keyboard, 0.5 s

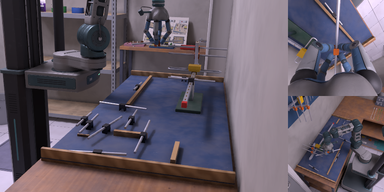R 71 200 1572, 2 100 1, 22 -2 98, 23, tips 0 -20 157, 22 0 158, 0 22 157, -22 0 157. Base. Camera 445, 1 29 96, 100 -3 0

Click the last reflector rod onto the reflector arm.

> d115 r39 s31 i1 e27 x15
